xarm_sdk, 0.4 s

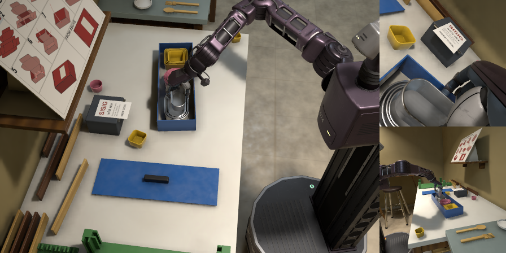R 540 -269 102, 0 0 -100, 99 -12 0, 30, tips 13 9 104, 13 67 105, 5 37 53, -8 34 48, -18 35 43. Base. Camera 636 701 1196, -9 -60 -79, -99 14 0
arm.set_servo_cartesian([540.5, -268.9, 102.2, 179.9, -0.2, 83.2])
arm.set_gripper_position(321)
arm.move_thumb(13.3, 9.0, 104.5)
arm.move_index(12.9, 66.6, 105.3)
arm.move_middle(5.2, 37.5, 52.9)
arm.move_ring(-8.0, 34.4, 48.2)
arm.move_little(-18.1, 34.7, 43.3)
base.move(0.0, 0.0, 0.0)

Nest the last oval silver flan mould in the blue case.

arm.set_servo_cartesian([546.0, -274.4, 100.9, 179.7, -0.1, 83.2])
arm.set_gripper_position(157)
arm.move_thumb(14.7, 29.1, 101.5)
arm.move_index(14.8, 46.8, 101.3)
arm.move_middle(5.2, 37.0, 53.6)
arm.move_ring(-8.5, 34.9, 47.7)
arm.move_little(-17.7, 34.3, 43.4)
base.move(-0.1, 0.0, 0.0)
